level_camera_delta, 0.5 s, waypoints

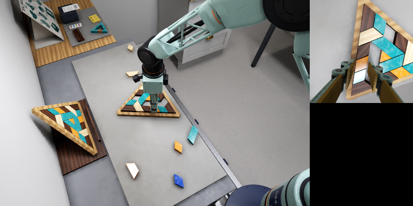R -13 853 599, 0 100 0, 5 0 100, 37. Base. Camera 926, -1 81 58, 100 1 0

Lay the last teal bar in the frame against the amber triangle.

R568466448500450500513 B500500500
